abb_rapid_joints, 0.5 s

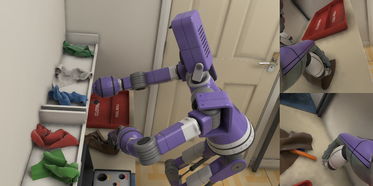R joints 91 10 -45 31 69 -55 -46, 696 -102 36, -1 0 -100, 67 75 0, 0, tips 15 40 123, 21 54 125, 4 54 125, -13 53 122. L joints 108 35 -115 105 51 -28 29, 460 13 15, 0 0 -100, -48 88 -1, 4, tips 14 -35 124, 21 -53 124, 4 -55 124, -13 -51 122. Torso joints 377. Base. Camera 472 1266 1305, -7 -80 -59, -100 1 9
T_ROB_R: MoveAbsJ [91.5,10.2,-44.6,30.5,69.2,-55.1,-46.3], vmax, fine, tool0;
T_ROB_R: g_MoveTo 0.0;
T_ROB_R: Set_thumb [15.2,39.6,123.3];
T_ROB_R: Set_index [21.1,53.6,124.9];
T_ROB_R: Set_middle [3.9,54.4,124.6];
T_ROB_R: Set_ring [-12.6,53.1,121.5];
T_ROB_L: MoveAbsJ [108.2,35.3,-114.7,104.6,50.9,-27.6,29.2], vmax, fine, tool0;
T_ROB_L: g_MoveTo 4.4;
T_ROB_L: Set_thumb [14.4,-35.0,123.8];
T_ROB_L: Set_index [21.1,-53.4,124.5];
T_ROB_L: Set_middle [3.9,-55.4,124.4];
T_ROB_L: Set_ring [-12.7,-50.6,121.7];
Set_torso [376.5];
Set_base [0.0,0.0,0.0];

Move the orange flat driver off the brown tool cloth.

T_ROB_R: MoveAbsJ [89.5,12.7,-45.0,38.4,69.0,-58.1,-45.1], vmax, fine, tool0;
T_ROB_R: g_MoveTo 20.9;
T_ROB_R: Set_thumb [15.2,28.6,124.3];
T_ROB_R: Set_index [21.1,64.5,124.9];
T_ROB_R: Set_middle [3.9,64.4,124.6];
T_ROB_R: Set_ring [-12.6,64.9,121.8];
T_ROB_L: MoveAbsJ [107.9,35.1,-114.9,104.2,50.9,-27.6,29.2], vmax, fine, tool0;
T_ROB_L: g_MoveTo 6.3;
T_ROB_L: Set_thumb [14.8,-34.4,124.0];
T_ROB_L: Set_index [20.4,-54.8,124.8];
T_ROB_L: Set_middle [3.7,-57.0,124.9];
T_ROB_L: Set_ring [-12.7,-50.8,121.6];
Set_base [0.0,0.1,0.0];
